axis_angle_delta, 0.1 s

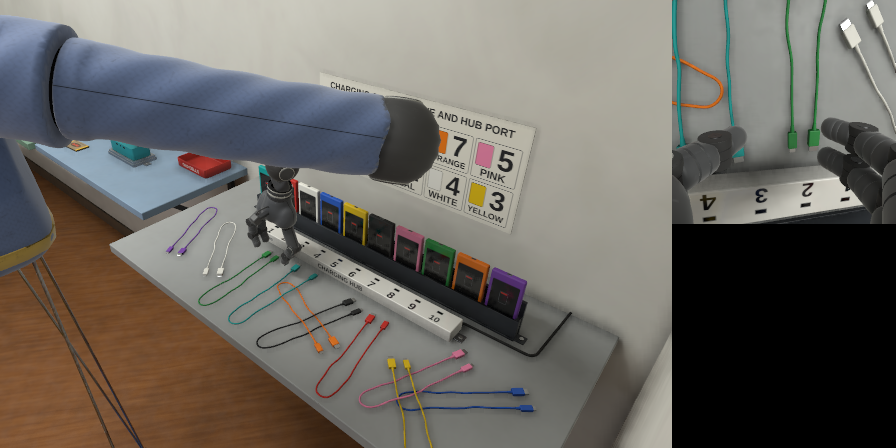R 635 -88 916, -2 21 -98, -9 97 22, 68, tips 0 -47 176, 15 44 176, -15 44 176. Base. Camera 39 -950 1661, 58 61 -54, 73 -69 1

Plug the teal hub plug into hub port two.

position: 0.5 -0.2 0.8; rotation: 0.15 -0.11 -0.98 6.1; gripper: 4.7; thumb: 0.0 1.1 -1.7; index: 0.0 -1.1 -1.6; middle: 0.0 -1.1 -1.6
base: 0.0 0.0 0.0
